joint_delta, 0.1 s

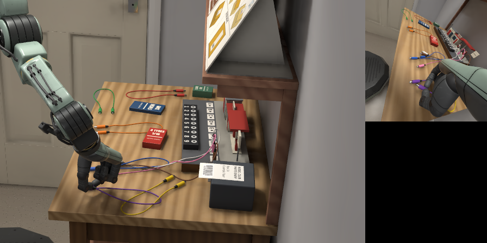R joints 63 27 53 27 -95 -112, 365 -393 25, -11 -4 -99, 65 75 -11, 0, tips 23 42 129, 25 65 131, 8 54 77, -13 50 69. Torso joints 794. Camera 402 -1720 866, 12 89 -44, 99 -11 5

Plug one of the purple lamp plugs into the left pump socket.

R478459610521472533501t501508497i501492495m500500500r500500500
